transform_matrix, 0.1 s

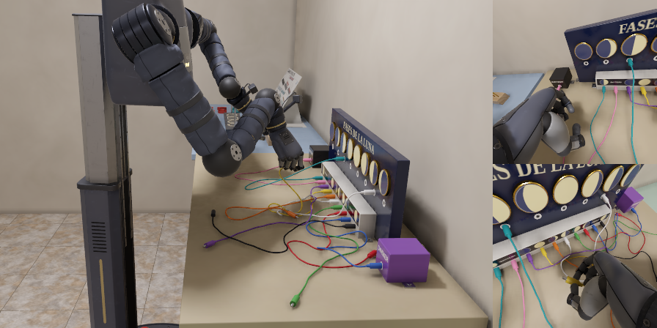R 410 129 108, -2 47 -88, 65 -66 -37, 0, tips 18 36 106, 19 57 108, 7 45 62, -10 43 56, -22 42 51. L 335 329 137, 22 -27 -94, -76 -64 0, 12, tips 17 -28 106, 17 -66 107, 6 -44 74, -10 -40 66, -21 -39 59. Base. Camera 375 -1306 558, -6 95 -30, 100 8 2
right matrix: 0.757 0.652 -0.024 0.410 0.584 -0.660 0.472 0.129 0.292 -0.372 -0.881 0.108; gripper: 0.000; thumb: 0.018 0.036 0.106; index: 0.019 0.057 0.108; middle: 0.007 0.045 0.062; ring: -0.010 0.043 0.056; little: -0.022 0.042 0.051
left matrix: 0.605 -0.764 0.223 0.335 -0.717 -0.645 -0.266 0.329 0.347 0.001 -0.938 0.137; gripper: 0.012; thumb: 0.017 -0.028 0.106; index: 0.017 -0.066 0.107; middle: 0.006 -0.044 0.074; ring: -0.010 -0.040 0.066; little: -0.021 -0.039 0.059
base: 0.000 0.000 0.000

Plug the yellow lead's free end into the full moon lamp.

right matrix: 0.903 0.423 0.080 0.448 0.330 -0.799 0.503 0.104 0.276 -0.427 -0.861 0.108; thumb: 0.021 0.058 0.090; index: 0.024 0.034 0.090; ring: -0.010 0.044 0.055; little: -0.021 0.041 0.051
left matrix: 0.605 -0.765 0.223 0.335 -0.717 -0.645 -0.266 0.329 0.347 0.001 -0.938 0.137; middle: 0.006 -0.044 0.075
